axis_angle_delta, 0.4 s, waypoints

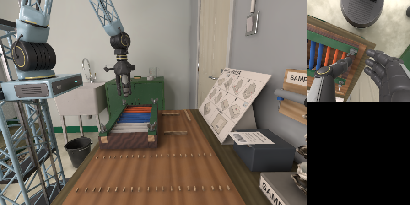R 461 90 139, 0 0 -100, -24 97 0, 37, tips 0 -31 176, 30 29 178, 0 29 178, -30 29 178. Camera 595 -820 322, 3 96 -27, 100 -4 -5

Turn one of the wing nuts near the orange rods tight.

position: 0.7 0.9 -3.3; rotation: 0.00 0.04 1.00 5.8; gripper: 3.8; thumb: 0.0 0.0 0.0; index: 0.0 -0.1 0.0; middle: 0.0 0.0 0.0; ring: 0.0 0.0 0.0
